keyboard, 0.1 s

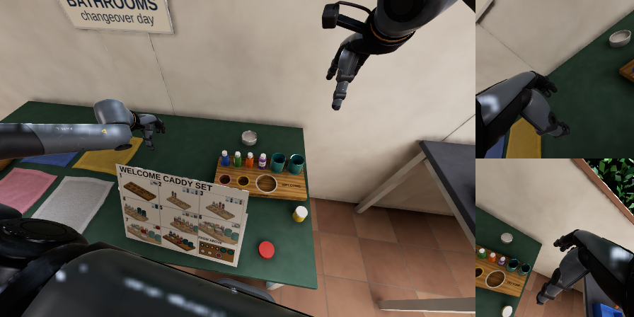R 220 234 382, 0 100 0, 28 0 96, 96, tips 17 -13 122, 29 106 123, 6 107 125, -18 107 121. L -317 527 512, 0 100 -1, -10 -1 -100, 74, tips 17 -2 123, 28 -92 124, 6 -92 124, -13 -40 67. Base. Head 16 52. Camera 731, 0 79 62, 100 0 0

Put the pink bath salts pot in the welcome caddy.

L> a10 e3 x1
